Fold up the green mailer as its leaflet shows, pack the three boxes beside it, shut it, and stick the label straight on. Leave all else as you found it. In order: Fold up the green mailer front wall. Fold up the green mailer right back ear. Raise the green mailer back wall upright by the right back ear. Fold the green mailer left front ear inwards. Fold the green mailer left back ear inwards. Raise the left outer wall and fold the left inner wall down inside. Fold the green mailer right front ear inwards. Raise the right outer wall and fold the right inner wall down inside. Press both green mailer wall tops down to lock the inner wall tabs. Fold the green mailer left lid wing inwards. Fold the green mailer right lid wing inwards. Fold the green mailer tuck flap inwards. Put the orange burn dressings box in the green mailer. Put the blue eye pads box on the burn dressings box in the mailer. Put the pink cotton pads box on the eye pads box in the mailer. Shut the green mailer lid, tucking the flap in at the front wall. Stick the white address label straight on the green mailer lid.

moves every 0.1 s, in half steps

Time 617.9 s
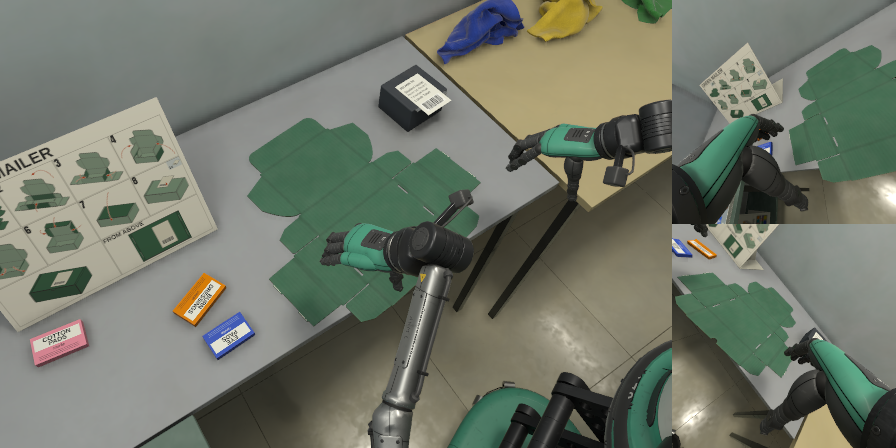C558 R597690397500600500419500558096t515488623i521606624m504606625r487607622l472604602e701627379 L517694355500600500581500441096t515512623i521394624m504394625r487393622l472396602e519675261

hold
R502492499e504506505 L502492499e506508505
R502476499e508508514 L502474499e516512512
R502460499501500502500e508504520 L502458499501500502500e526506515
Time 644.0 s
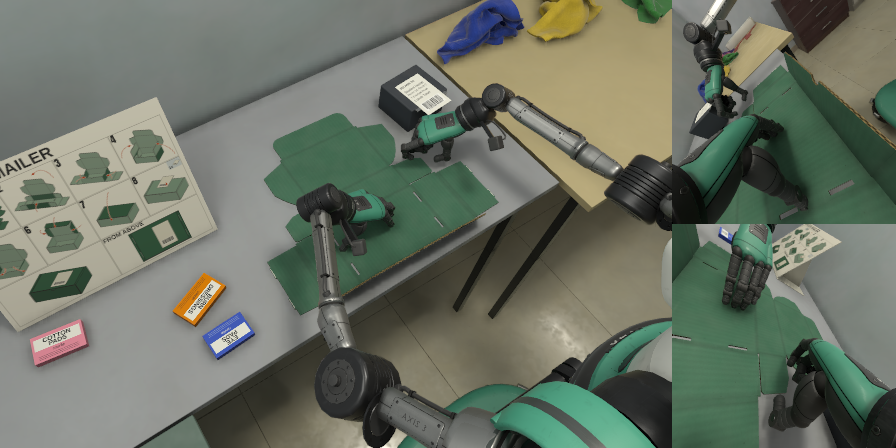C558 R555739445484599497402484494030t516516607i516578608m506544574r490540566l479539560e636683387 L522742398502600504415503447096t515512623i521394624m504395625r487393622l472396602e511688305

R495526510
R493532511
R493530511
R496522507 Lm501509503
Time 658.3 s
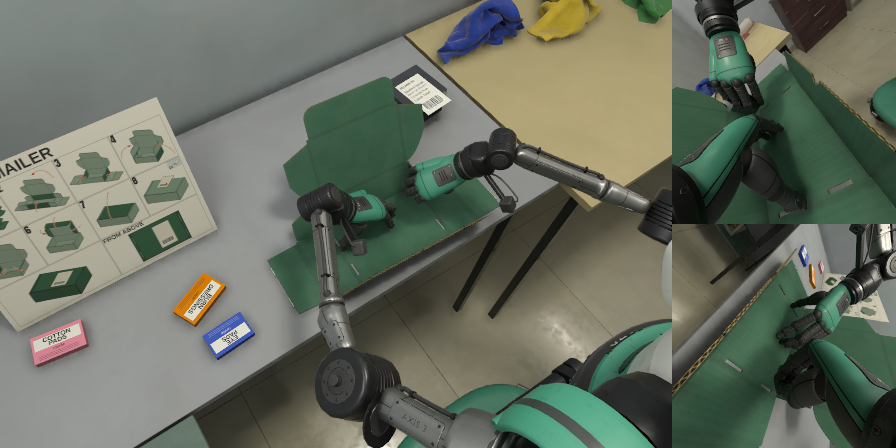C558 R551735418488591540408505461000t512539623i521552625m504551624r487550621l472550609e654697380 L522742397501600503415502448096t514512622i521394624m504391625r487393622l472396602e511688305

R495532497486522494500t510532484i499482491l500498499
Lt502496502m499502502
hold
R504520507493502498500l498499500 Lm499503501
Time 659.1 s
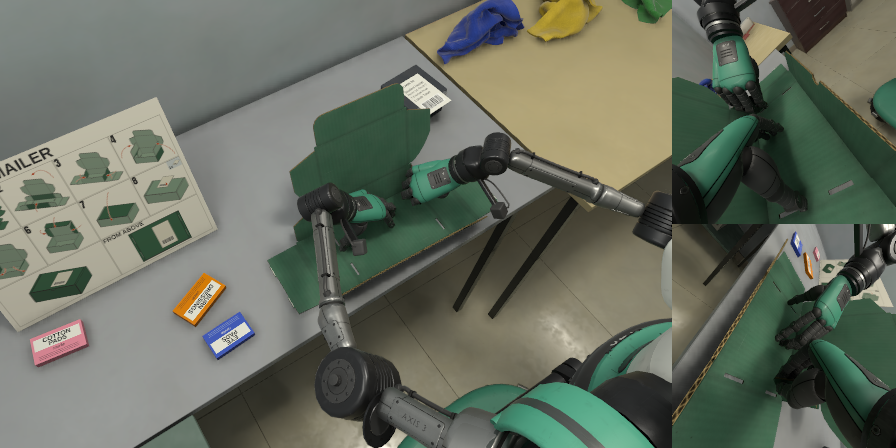C558 R550736417493593537405505469000t512540623i519552625m504551624r487550621l472549609e653697380 L523742397501600503415503448096t514512622i521394624m504392625r487393622l472396602e511688305

R502526506
R504528505
R502528508 Lt503494502m498504502
R502528508
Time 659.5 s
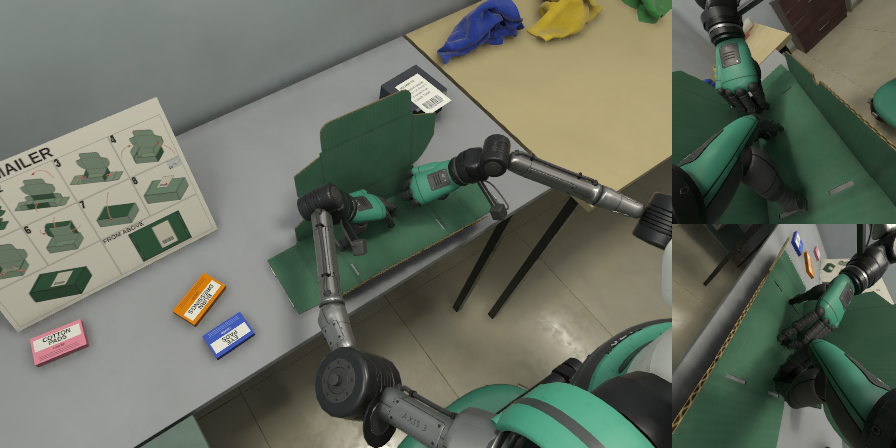C558 R550737417493593537405505469000t514540623i521552626m504551624r487549621l471549609e653698379 L523742397501600503414503448096t514513622i521394624m504392625r487393622l472396602e511688305

R502528508
R502526508i498480490m501495499r501495498l502499500 Lm499504502
R500524508 L496542495t504495501
hold
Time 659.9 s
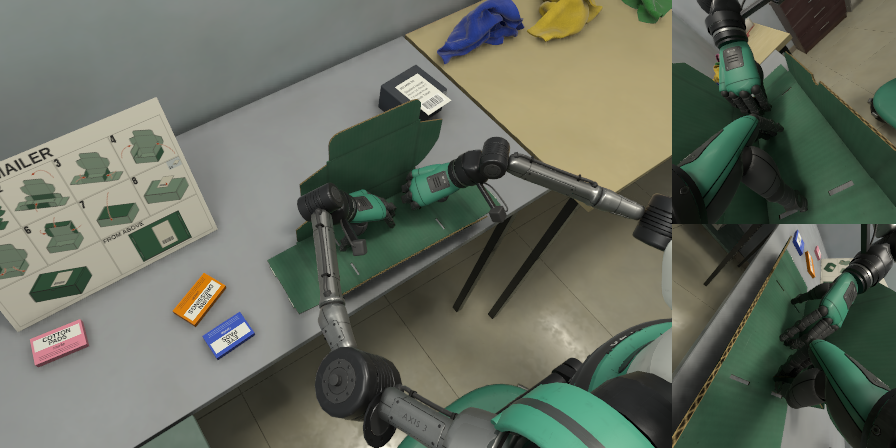C558 R550739417493593536405505469000t515540623i520553626m504551625r487549621l473548609e653698379 L523742397501600504414503448096t514513622i521394624m504393625r487393622l472396602e511688305

R501518510 Lm499505502
hold
Lt504496501
R501522510t507529485i499479489m500494497 Lm499506502
R501524510
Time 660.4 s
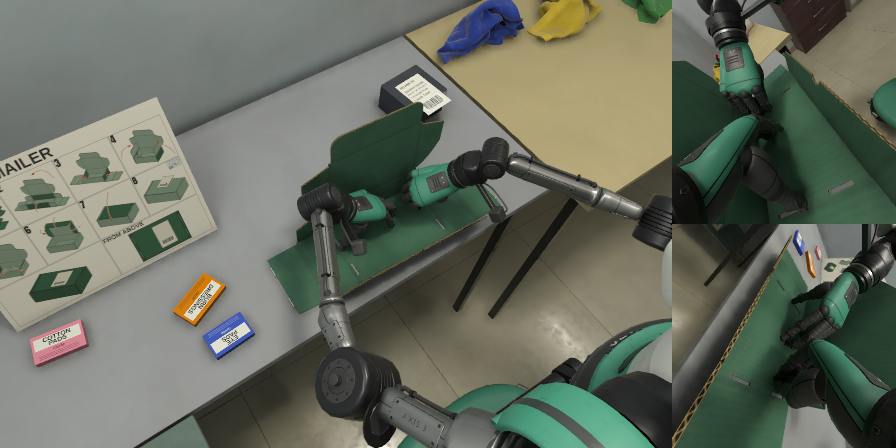C558 R550739417493593536405505469000t516540623i520553626m505551625r487548621l473548609e653698379 L523742397501600503414503449096t515513622i521394624m504392625r487393622l472396602e511688305

R501528510
R503530510 Lm500506503
Rt504531484i499481491m500493496r501498499 L496544495t505496501m500507503
R503532510
R504534511 Lm500507502
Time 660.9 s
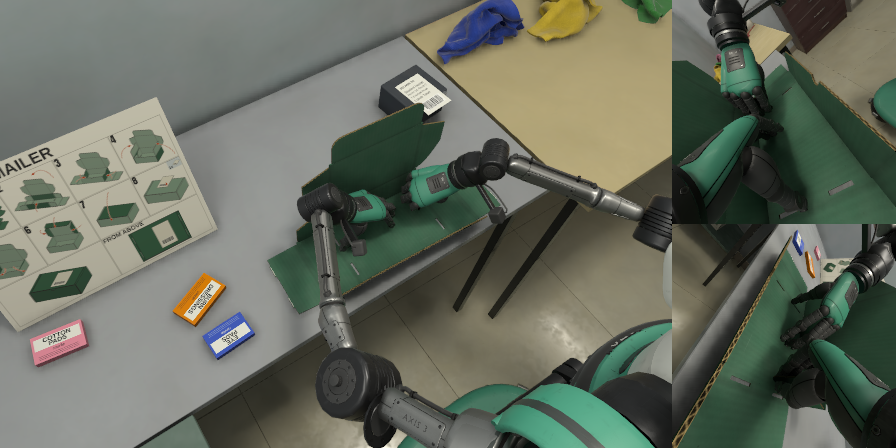C558 R550740417492593536405504469000t515540623i520553625m503551624r488548621l473548609e653699379 L523742397501600504414503448096t514513622i521394624m504393625r487393622l472396602e511688305

L496530493496496499500
L496490487496490495500
L496450480499484490500t507496501m501508502
L496418480505480488500t501499501m501501500
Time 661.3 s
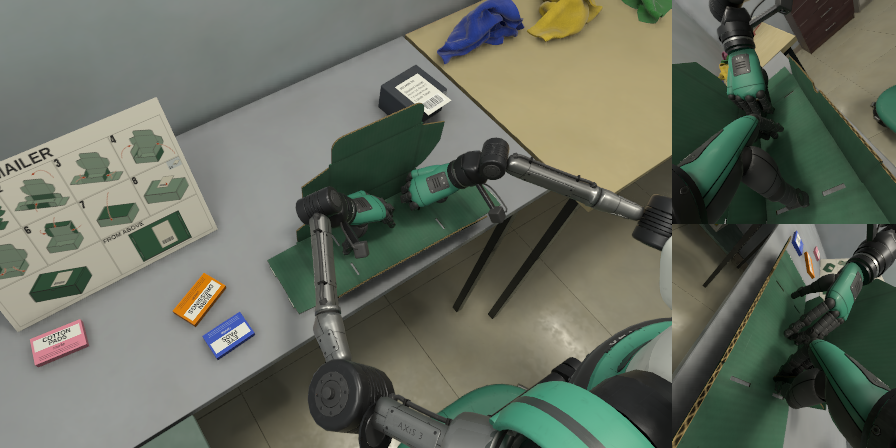C558 R550740417492593536405504469000t515540623i520552625m503551624r488548620l473548609e653699379 L523736394504600504418506443096t519509623i521394624m504399627r487393622l472396602e508689300

R504532511 L497422476505478488500t497502501m500496499
L498440471505476490500m500495498
L494458466508472491500t498502500
L491476457510470491500t499501500m500498499e477498411
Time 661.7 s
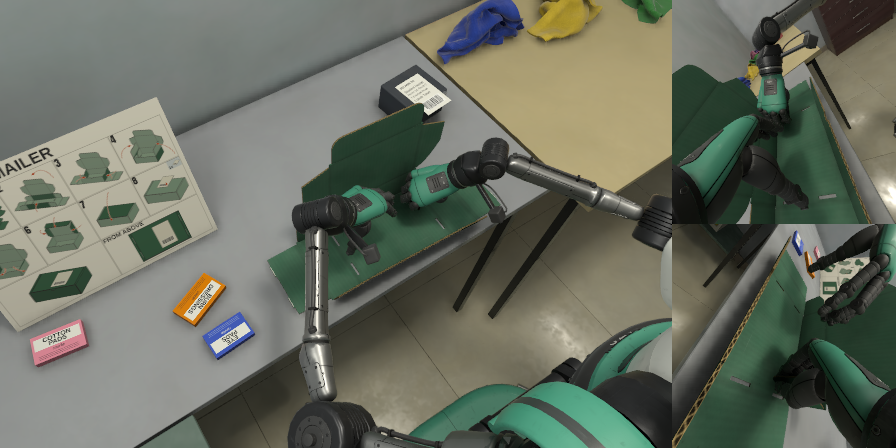C558 R550740417492593536405504469000t515540623i520552625m503551624r488548620l473548609e653699379 L522721387510599511431515429096t516511623i521394624m504395626r487393622l472396602e502689285

L491488450510468491500
L493490450510468491500
L496492451508468491500
L496492451508468493500
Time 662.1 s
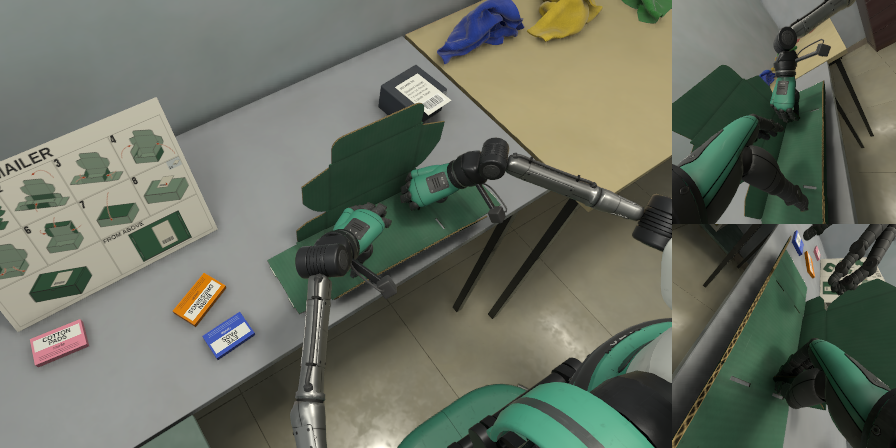C558 R550740417492593536405504469000t515540623i520552625m503551624r488548620l473548609e653698379 L521718376512597522452525416096t515512623i521394624m504394625r487393622l472396602e498686264

L495496456508470493500
L494508466506474494500
L492522481505480496500
L491538497503486497500
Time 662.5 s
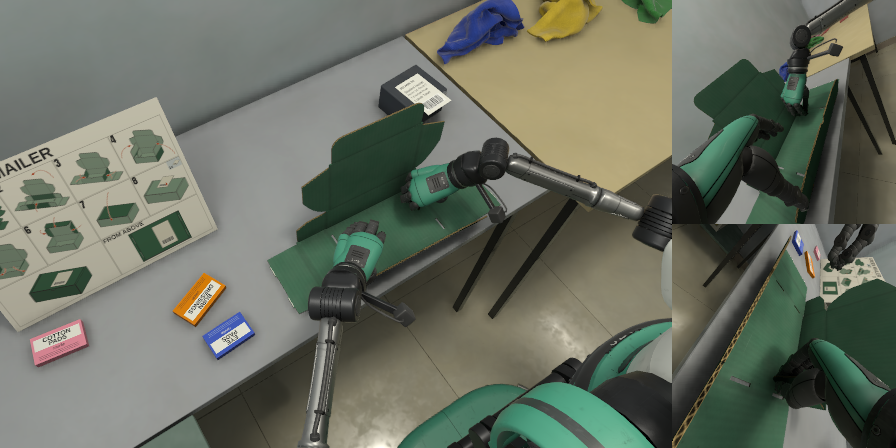C558 R550740417492593536405504469000t515540623i520552625m503551624r488548620l473548609e653698379 L520718367510595530470532410096t515512623i521394624m504394625r487393622l472396602e497681249

L490550507499490498500
L488558514498492499500
L488552514
L493530511500498500500
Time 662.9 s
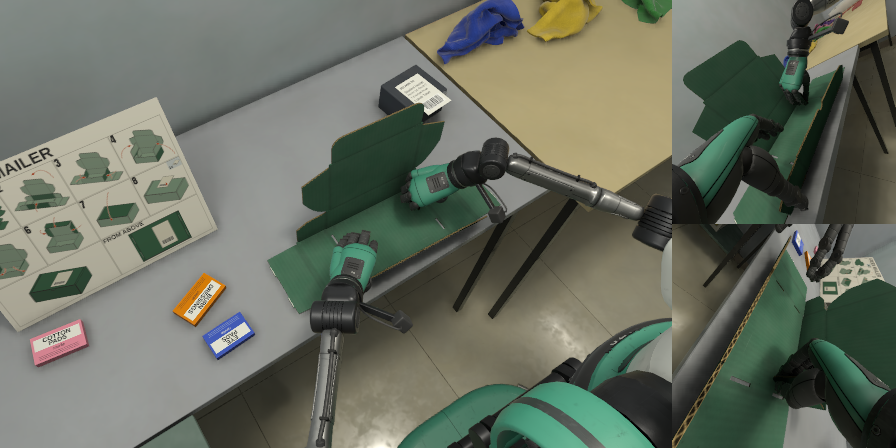C558 R550740417492593536405504469000t515540623i520552625m503551624r488548620l473548609e653698379 L518729369509595531476532408096t515512623i521394624m504394625r487393622l472396602e500685249

hold
hold
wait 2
L496504507
L495506510
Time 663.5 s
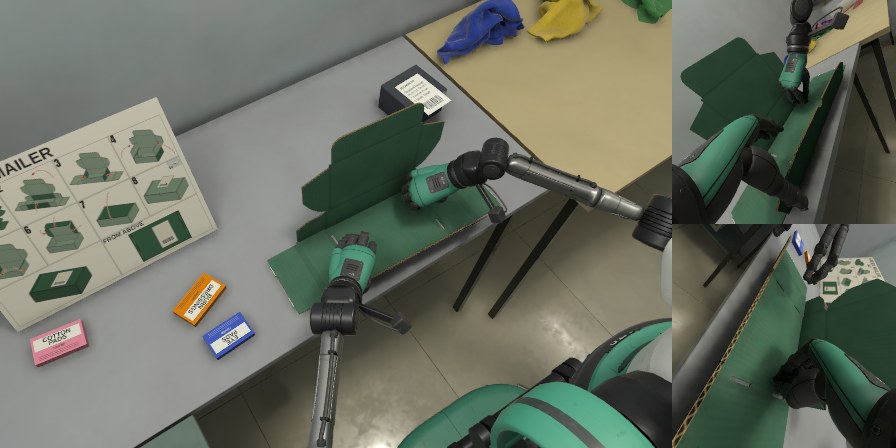C558 R550740417492593536405504469000t515540623i520552625m503551624r488548620l473548609e653698379 L518729369509595531476533409096t515512623i521394624m504394625r487393622l472396602e500686249

L495506510
hold
L497504505
hold
hold
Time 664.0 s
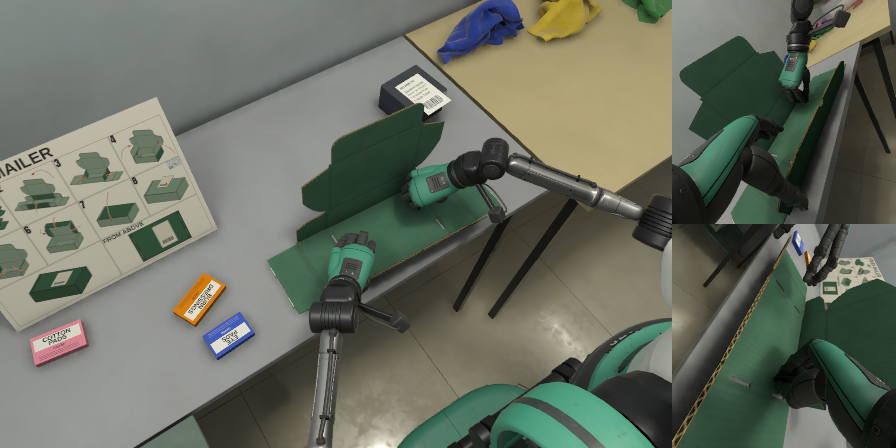C558 R550740417492593536405504469000t515540623i520552625m503551624r488548620l473548609e653698379 L518730369509595531476533409096t515512623i521394624m504394625r487393622l472396602e500686250

L487496527
L477488549
L478486559
L482486558500502500500
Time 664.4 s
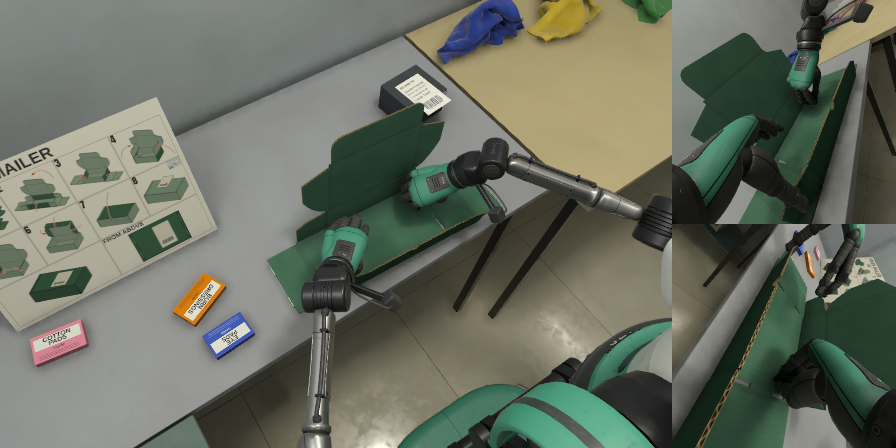C558 R550740417492593536405504469000t515540623i520552625m503551624r488548620l473548609e653698379 L514727378509595531476532409096t515514623i521394624m504394625r487393622l472396602e500689257

L495488558500508500500
L511490557500510500500
L527494553500500500500t500497501
L533498546500488500500t500495502
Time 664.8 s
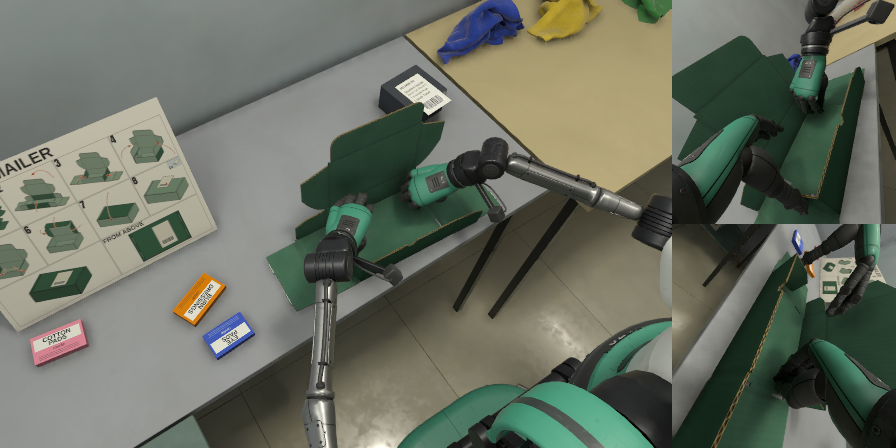C558 R550740417492593536405504470000t515540623i520552625m503551624r488548620l473548609e653698379 L518725389510595531474532409096t514515622i521394624m504394625r487393622l472396602e502692269

L539504532500476500500
L541508519500468500500t501494502
L540510502500466500500t503495502
L534510494500468500500
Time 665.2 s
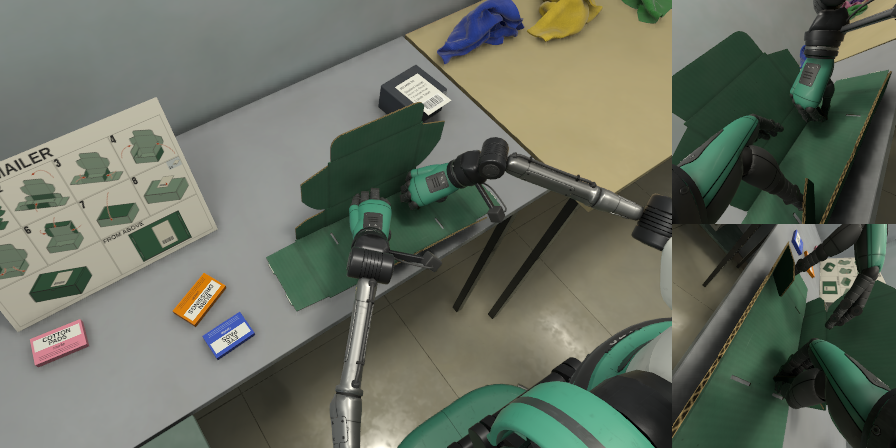C558 R550740417492593536405504470000t515540623i520552625m503551624r488548620l473548609e653698379 L525725391504595532491532406096t513511623i521394624m504394625r487393622l472396602e507699271

L519508494500478500500t504498501
Lt503500500
Lt503501500
L499504504t502502499
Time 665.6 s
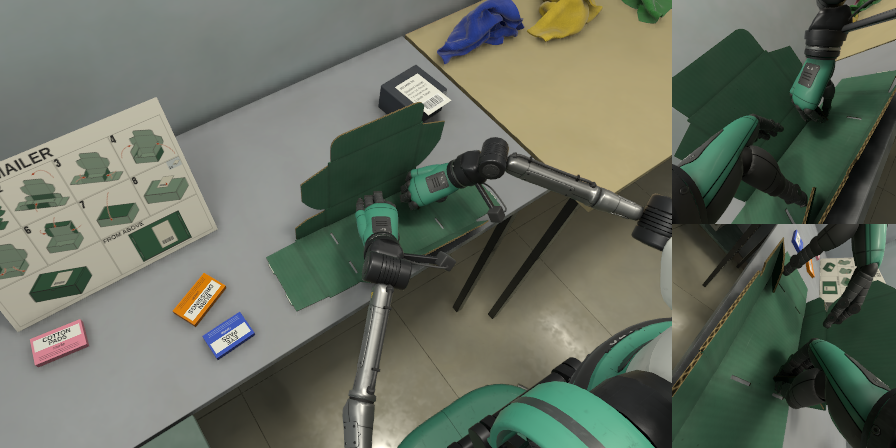C558 R550740417492593536405504470000t515540623i520552625m503551624r488548620l473548609e653698379 L528726390501595533500533405096t516509624i521394624m504394625r487393622l472396602e511702270

Lt502503499
L497504505t501503499
L480500510499504498500t501503499
L457496517499512498500t500503499
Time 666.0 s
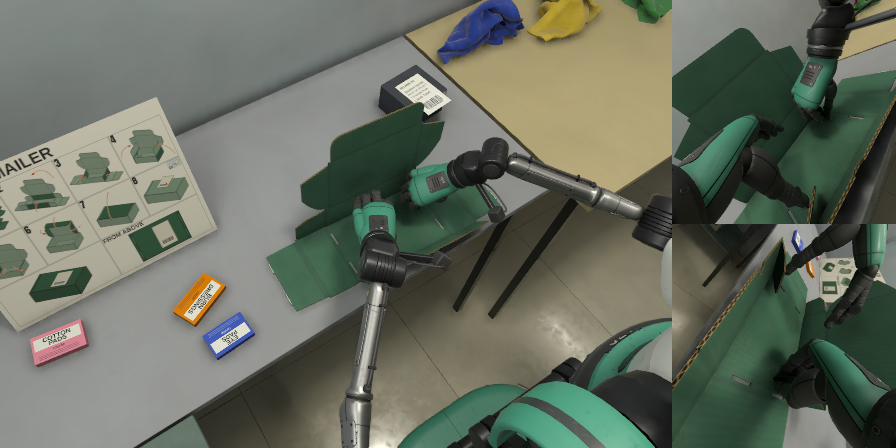C558 R550740417492593536405504470000t515540623i520553625m503551624r488548620l473548609e653698379 L526725391502594533498533406096t517511623i521394624m504394625r488393622l472396602e510701270

L443496513500512500500
L440498502500508500500t499501500
L436500488496506495500t499500500
L427498479491502490500
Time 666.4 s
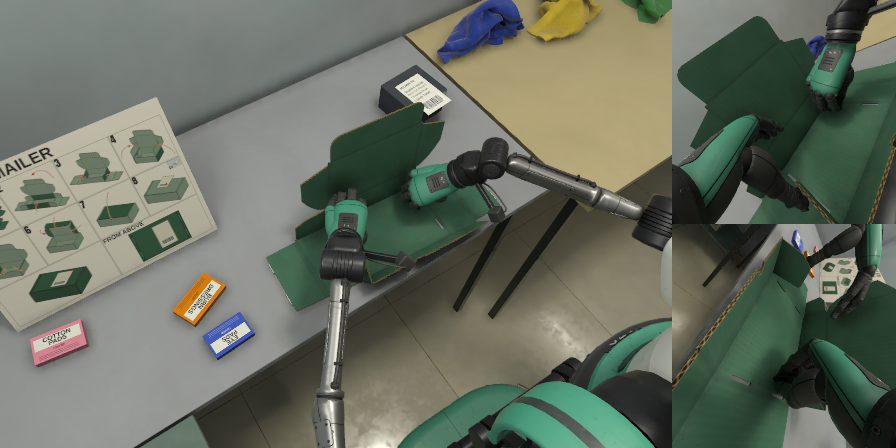C558 R550740417492593536405504470000t515540623i520552625m503551624r488548620l473548609e653698379 L513724390506595531493531405096t516513623i521394624m504394625r488393622l472396602e504695269

L415496474487502483500
L406494474480502475500
L409494484477504473500
L417496496475506474500
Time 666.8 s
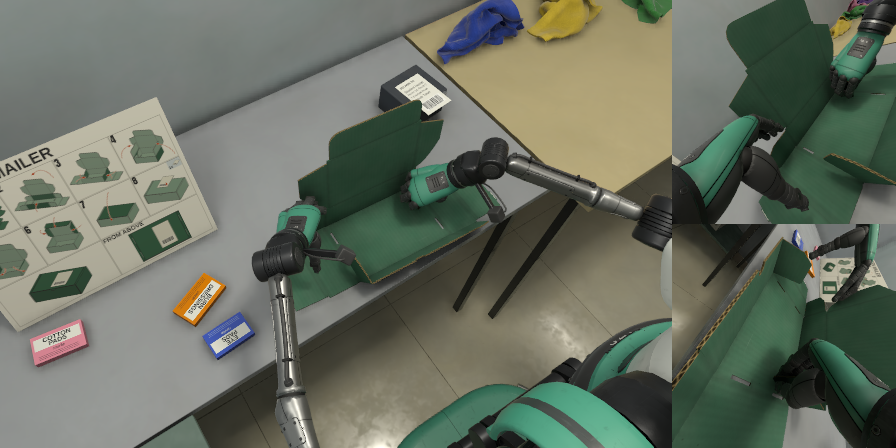C558 R550740417492593536405504470000t515540623i520553625m503551624r488548620l473548609e653698379 L495723384522596516494518402096t516513623i521394624m504394625r488394622l472396602e498688270

L431500506472510477500
L442504516473512479500
L458514519474512483500
L467526516476510489500
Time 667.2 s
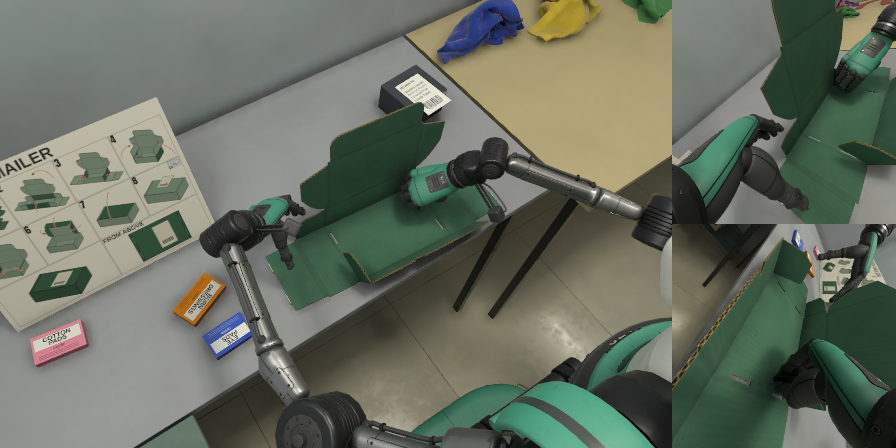C558 R550740417492593536405504470000t515540623i520553625m503551624r488548620l473548609e653698379 L484724385537593495487500401096t516513623i521394624m504394625r488393622l472396602e499682289

L481538508480510496500
L496548501485508500500
L513542488490510501500
L526524475494516502500
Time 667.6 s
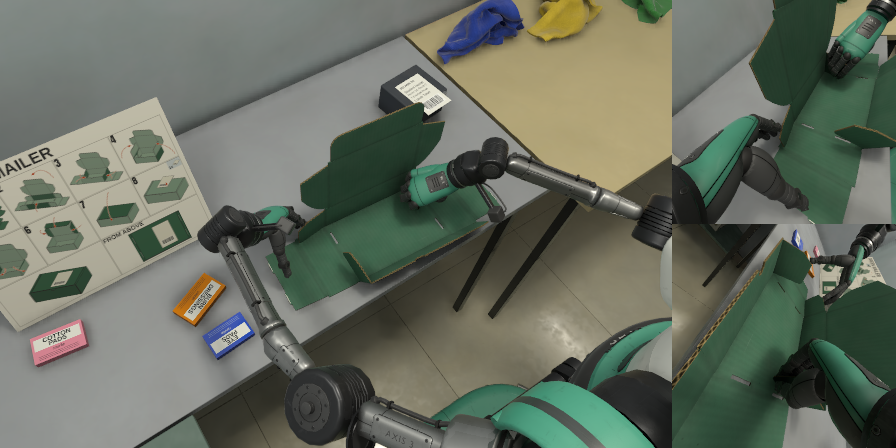C558 R550740417492593536405504470000t515540623i520552625m503551624r488548620l473548609e653698379 L485732383536592483478491403096t516513623i521393624m504394625r488393622l472396602e501680297

L535512472498516501500
L545508476498512501500
L553506488
L557504501498500499500i501502501
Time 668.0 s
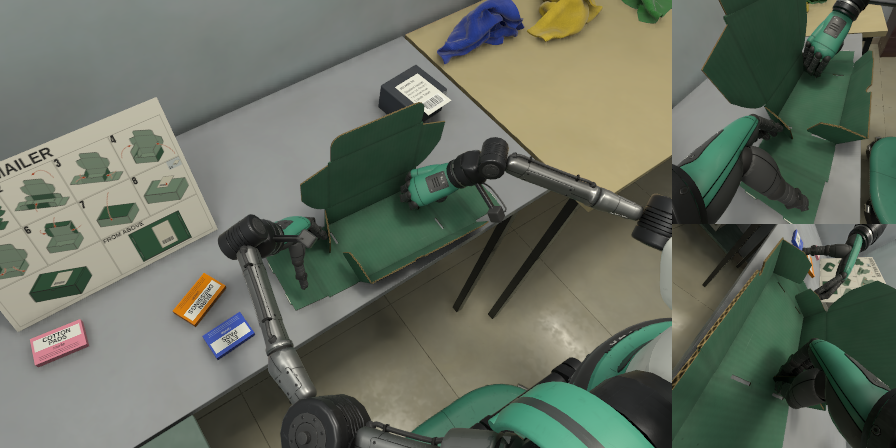C558 R550740417492593536405504470000t515540623i520552625m503551624r488548620l473548609e653698379 L494732378534592481472490405096t516512623i520393624m504394625r488393622l472396602e500685289

L556502512499488498500
L555502521499478498500e499512471
L548504527499470498500
L539504532500466500500
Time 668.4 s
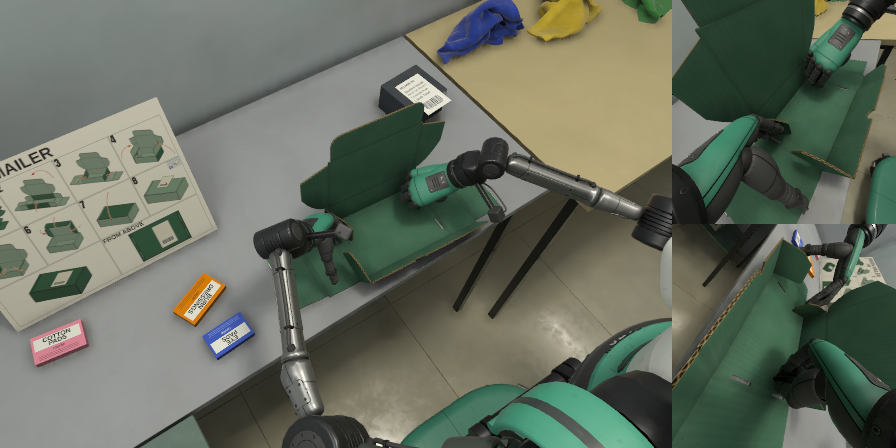C558 R550740417492593536405504470000t515540623i520553625m503551624r488548620l473548609e653698379 L507732382537592487490490401096t516513623i521396625m504394625r488393622l472396602e500688283

L534504536500466500500i501499500
L529502535499466498500
L518502526499476498500i500499500
L507502515500490500500
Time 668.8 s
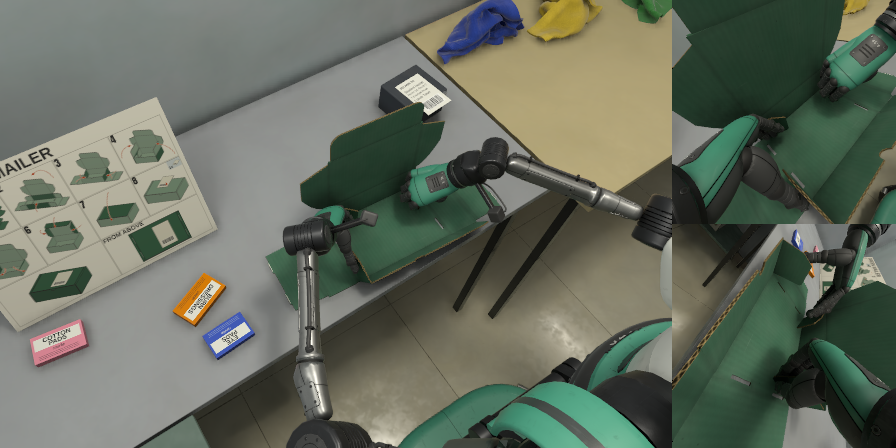C558 R550740417492593536405504470000t515540623i520553625m503551624r488548620l473548609e653698379 L513732387539592495510490401096t515513623i522395625m503395625r488393622l472396602e501690282

Lm501498500
hold
hold
hold
L475504480499504498500
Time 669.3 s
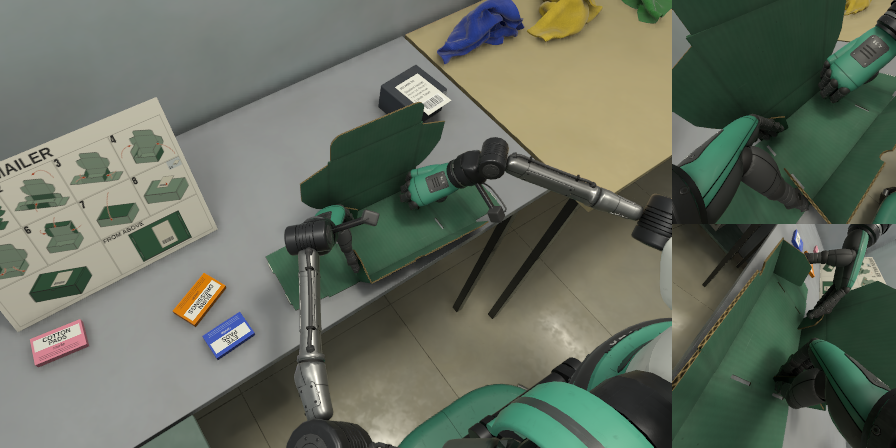C558 R550740417492593536405504470000t515540623i520553625m503551624r488548620l473548609e653698379 L513732387539592495510491401096t515513623i522394624m504394626r488393622l472396602e501690282

L452504458501506498500m501498499
L443504457504498493500
L446504468507488488500m499500500
L450506473509482483500m499501500
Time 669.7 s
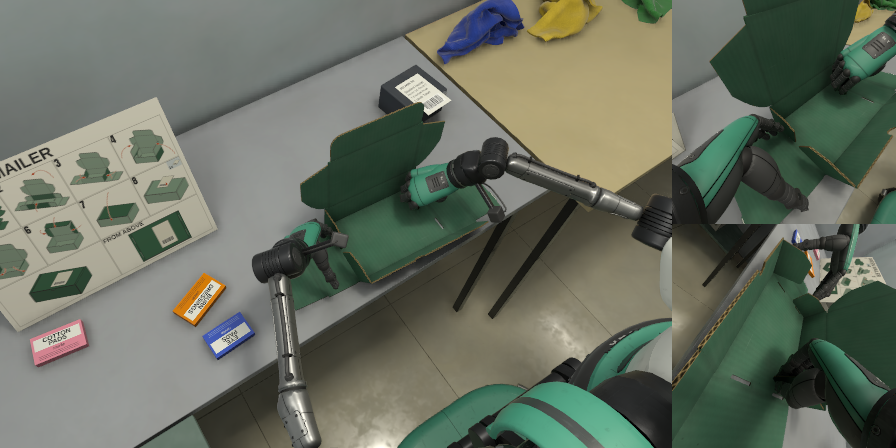C558 R550740417492593536405504470000t515540623i520553625m503551624r488548620l473548609e653698379 L503732378544590499512493401096t515513623i521394624m505392625r488393622l472396602e499689273

L453506475511478480500
L449506476509476481500
L444506473509476481500
L438510467511480480500
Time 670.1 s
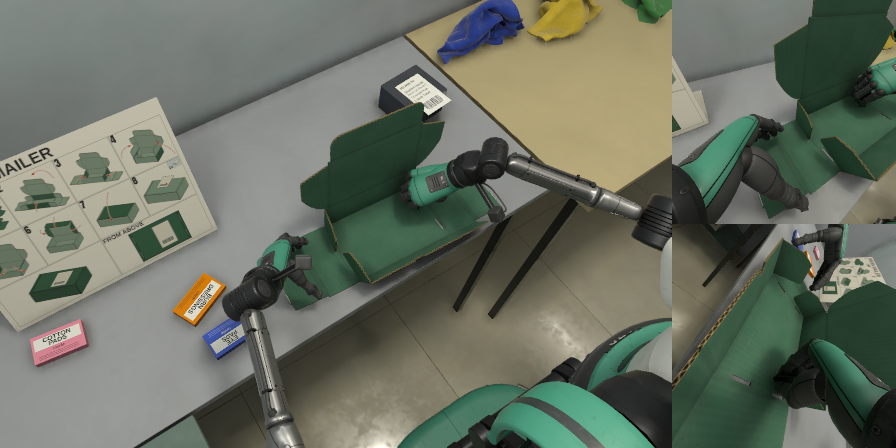C558 R550740417492593536405504470000t515540623i520553625m503551624r488548620l473548609e653698379 L490732372557581517530498405096t515513623i521394624m504393625r488393622l472396602e500689264

L429514459509482481500
L423516454508484479500e502498479
L423516454508486479500
L452512473505490488500
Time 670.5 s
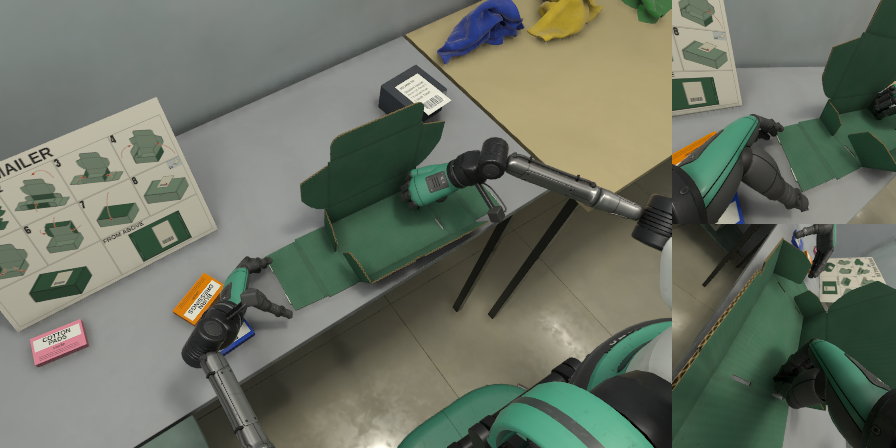C558 R550740417492593536405504470000t515540623i520552625m503551624r488548620l473548609e653699379 L475735362565570529541499409096t515513623i521394624m504393625r488393622l472396602e500689259

L484508495
hold
hold
hold
hold
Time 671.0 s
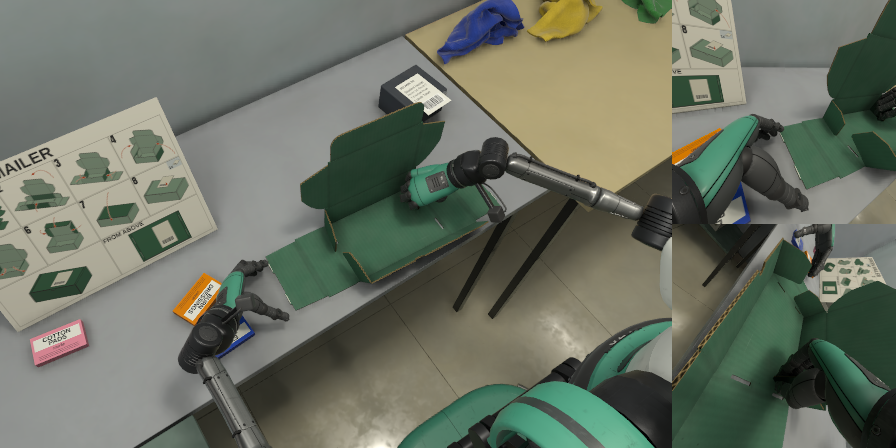C558 R550740417492593536405504470000t515540623i520553625m503551624r488548620l473548609e653699379 L475735362565570529542499409096t515513623i521394624m504393625r488393622l472396602e501690259

hold
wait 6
R505504509
R505478509
R502452506
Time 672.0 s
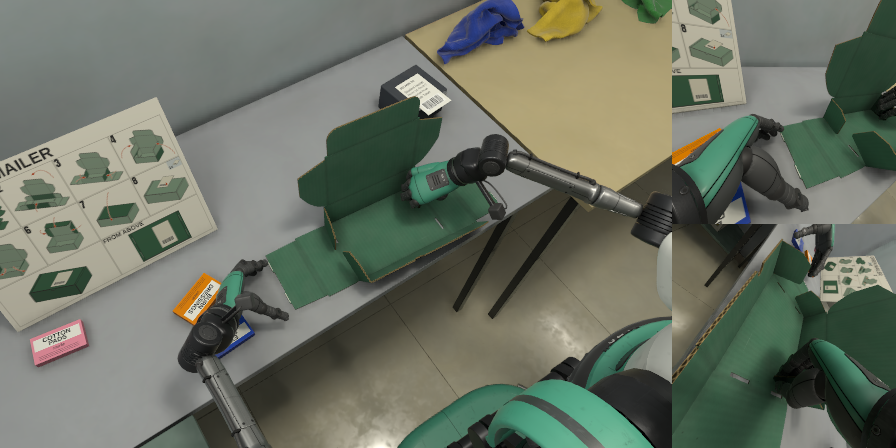C558 R550738418494593535405505470000t515541623i520553626m503552624r488550621l473548609e653698380 L474736362565570529542499409096t515513623i521394624m504393625r488393622l472396602e500690259

R502436501
R502432499
R500438500
R500464500
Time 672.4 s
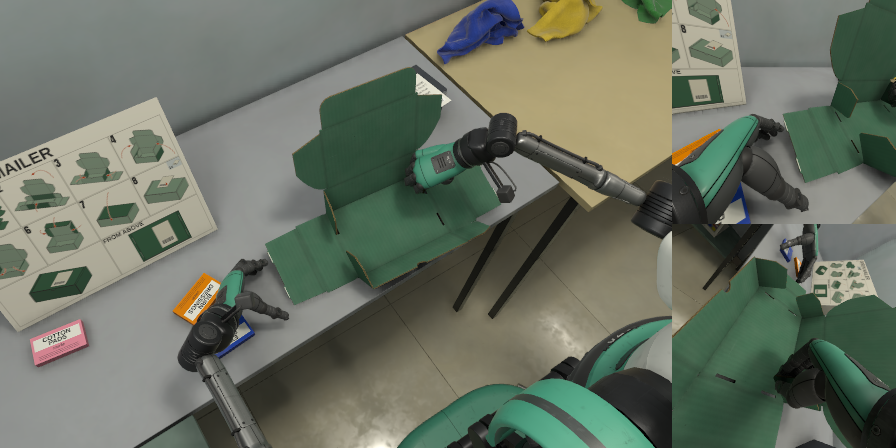C558 R551724418494594535405505470000t515541623i520554626m503552625r488550621l473548609e652694383 L474735362565570529542499409096t515513623i521394624m504393625r488393622l472396602e500690259

Rt504529485m502491495r501496498
R500500500
hold
hold
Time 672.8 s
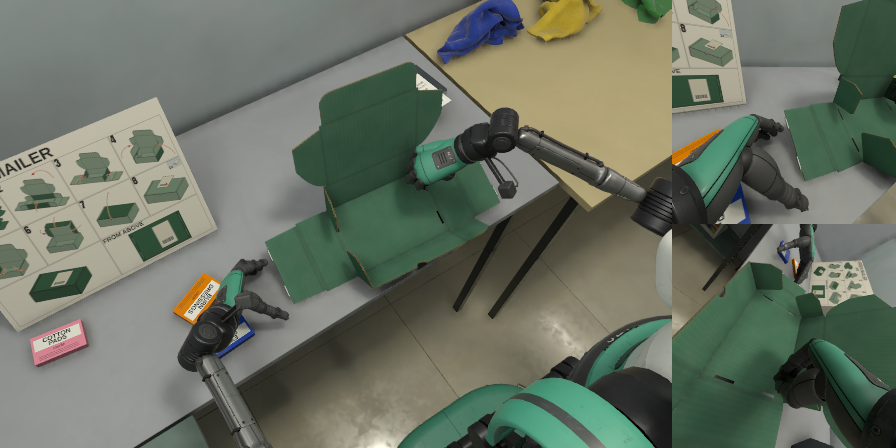C558 R551722418494594535405505470000t515541623i520554626m505552625r488550621l473548609e652693383 L474735362565570529542499409096t515513623i521394624m504393625r488393622l472396602e500690259

hold
hold
R503498497
R503496495
hold
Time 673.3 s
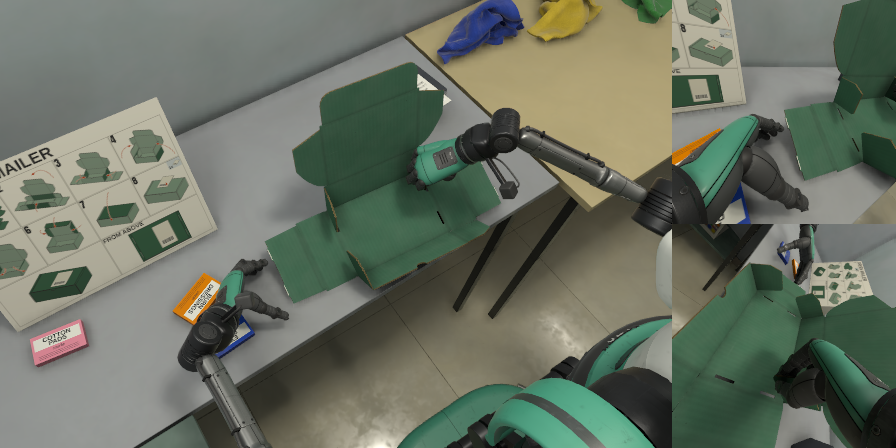C558 R551722417494594535405505470000t515541623i520554626m505552625r488550621l473548609e652694383 L474735362565570529542499409096t515513623i521394624m504393625r488393622l472396602e500690259

hold
Rt505529485l502500499
hold
hold
Rl499501500
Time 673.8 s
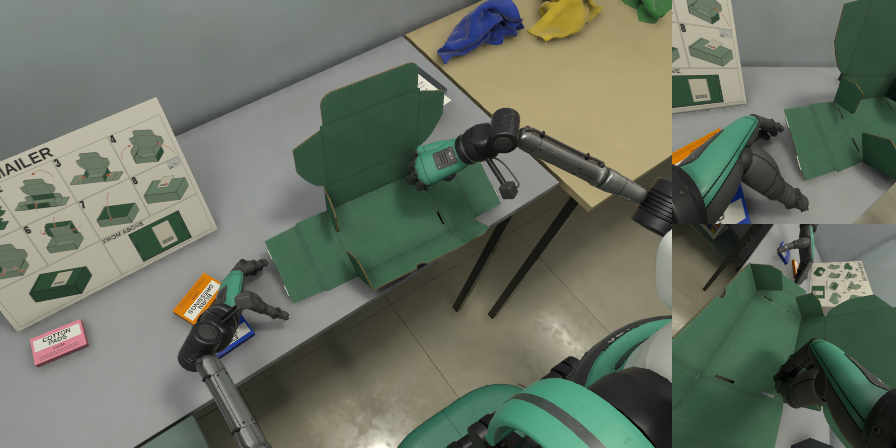C558 R551722417494594535405505470000t515541623i520554626m505552625r488549621l475549608e652694383 L474735362565570529542499409096t515513623i521394624m504393625r488393622l472396602e500690259

hold
hold
hold
hold
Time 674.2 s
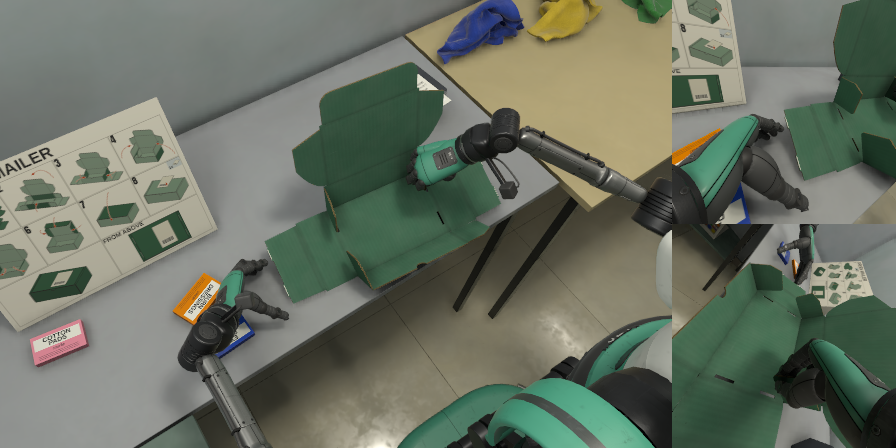C558 R551722417494594535405505470000t515541623i520554626m505552625r488549621l473549609e652694383 L474735362565570529542499409096t515513623i521394624m504393625r488393622l472396602e500690259

L511506524504496493500
R500502500 L522512544506492486500
R499514502 L524510537506494486500
R498528501 L520502519505498490500
